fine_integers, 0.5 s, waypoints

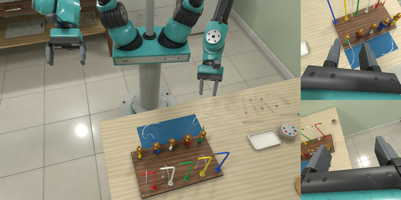R 604 -336 417, 90 -2 -43, 0 -100 5, 94. L 645 172 249, 79 -19 -58, -33 -93 -13, 40. Camera 1186 -109 935, -60 6 -79, 9 100 1
60356,-33577,41718,26258,319,16499,9400,64532,17244,24945,27096,-5586,14165,4049

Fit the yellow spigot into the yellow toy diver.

60370,-33535,41686,26266,328,16507,9400,80241,10349,13980,28796,2670,12888,1659
